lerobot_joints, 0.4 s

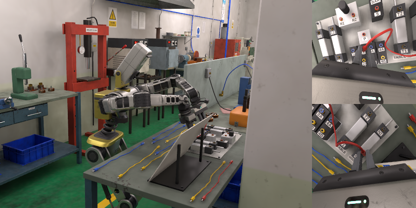R joints 108 27 -104 94 92 -66 20, 522 -53 114, 32 17 -93, 73 -68 13, 13. L joints 111 36 -111 97 83 -67 27, 556 157 119, 45 0 -89, -52 -81 -26, 13. Torso joints 356. Base. Camera 874 -1767 672, -31 92 -22, 94 33 4
{"right_j1.pos": 107.5, "right_j2.pos": 26.5, "right_j3.pos": -104.3, "right_j4.pos": 93.8, "right_j5.pos": 91.6, "right_j6.pos": -66.2, "right_j7.pos": 19.7, "right_grip.pos": 12, "left_j1.pos": 111.4, "left_j2.pos": 36.1, "left_j3.pos": -110.5, "left_j4.pos": 96.5, "left_j5.pos": 82.5, "left_j6.pos": -67.2, "left_j7.pos": 27.0, "left_grip.pos": 12, "t1.pos": 356.2, "forward.pos": 0.0, "left.pos": 0.0, "turn_left.pos": 0.0}

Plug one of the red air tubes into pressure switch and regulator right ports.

{"right_j1.pos": 103.0, "right_j2.pos": 17.2, "right_j3.pos": -101.6, "right_j4.pos": 77.0, "right_j5.pos": 88.4, "right_j6.pos": -55.3, "right_j7.pos": 21.2, "right_grip.pos": 0, "left_j1.pos": 108.0, "left_j2.pos": 35.1, "left_j3.pos": -108.5, "left_j4.pos": 86.6, "left_j5.pos": 78.7, "left_j6.pos": -57.3, "left_j7.pos": 34.4, "left_grip.pos": 0, "t1.pos": 355.8, "forward.pos": 0.0, "left.pos": 0.0, "turn_left.pos": 0.0}
